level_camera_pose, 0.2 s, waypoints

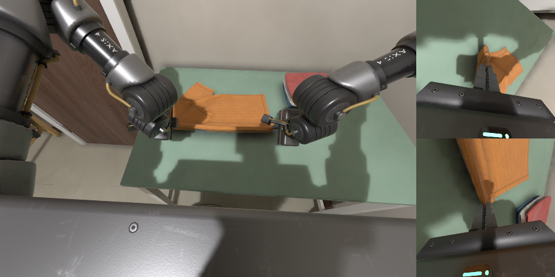R 253 480 331, 3 84 54, 5 -54 84, 4. L -138 480 351, 3 84 54, 4 -54 84, 4. Base. Camera 530, 0 86 51, 100 0 0
R563620333503584554505446584004 L465620338503584554504446584004 B500500500

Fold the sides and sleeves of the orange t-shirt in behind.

R563623330503584554505446584006 L465623335503584554504446584000
